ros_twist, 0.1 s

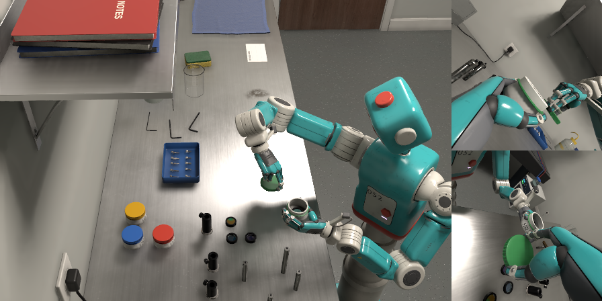R 329 -208 160, 0 0 -100, 14 99 0, 48, tips 10 4 82, 15 62 84, 4 62 83, -7 27 37, -14 27 34. L 341 -122 139, -16 -90 40, -98 17 0, 40, tips 11 -8 83, 14 -63 84, 3 -53 84, -9 -56 80, -19 -57 72. Camera 1072 306 1114, -54 -49 -69, -68 73 1

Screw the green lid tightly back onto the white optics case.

right_twist: {linear: {x: 0.011, y: 0.102, z: 0.097}, angular: {x: 0.01, y: -0.01, z: 1.22}}
right_gripper: {position: 0.034}
right_thumb: {thumb_x: 0.000, thumb_y: 0.000, thumb_z: 0.000}
right_index: {index_x: 0.000, index_y: 0.000, index_z: 0.000}
right_middle: {middle_x: 0.000, middle_y: 0.000, middle_z: 0.000}
right_ring: {ring_x: 0.000, ring_y: 0.000, ring_z: 0.000}
right_little: {little_x: 0.000, little_y: 0.000, little_z: 0.000}
left_twist: {linear: {x: 0.000, y: 0.000, z: 0.000}, angular: {x: 0.00, y: 0.00, z: 0.00}}
left_gripper: {position: 0.024}
left_thumb: {thumb_x: 0.000, thumb_y: 0.000, thumb_z: 0.000}
left_index: {index_x: 0.000, index_y: 0.000, index_z: 0.000}
left_middle: {middle_x: 0.000, middle_y: 0.000, middle_z: 0.000}
left_ring: {ring_x: -0.004, ring_y: -0.017, ring_z: 0.004}
left_little: {little_x: 0.000, little_y: 0.000, little_z: 0.000}
